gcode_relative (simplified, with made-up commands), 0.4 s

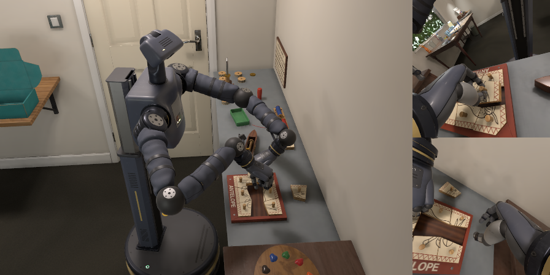R 500 -252 943, 0 0 -100, 100 0 0, 15, tips 15 26 125, 15 67 125, 7 43 74, -10 40 66, -21 39 60. L 462 -69 852, -19 3 -98, 82 56 -14, 1, tips 15 -36 124, 17 -58 125, 6 -45 62, -10 -43 56, -22 -42 51. Base. Camera 527 -1388 1976, -17 80 -57, 98 17 -5

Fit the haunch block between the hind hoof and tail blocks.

T1 G91 G1 X0.0 Y0.0 Z0.0 A0.0 B0.0 C0.0 S14.9
T2 G91 G1 X-0.2 Y-0.8 Z-8.6 A0.6 B0.8 C3.6 S0.5
